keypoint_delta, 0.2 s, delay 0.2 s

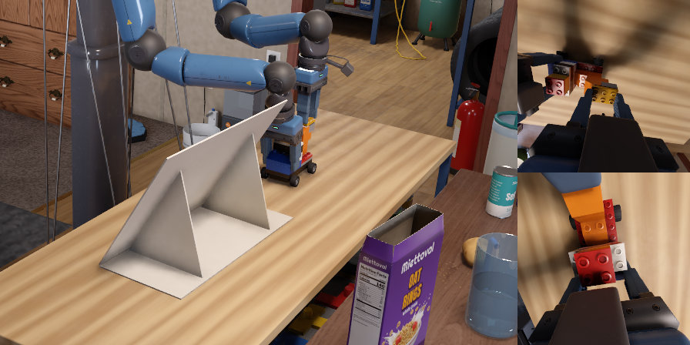R 109 771 1874, 10 98 20, 89 0 -46, 63. L 169 689 1980, 0 100 0, 48 0 88, 41. Base. Camera 1687, 3 39 92, 100 -7 0

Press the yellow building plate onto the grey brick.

R502504502511499497493499506 L499517499480500465517500535 B500500500
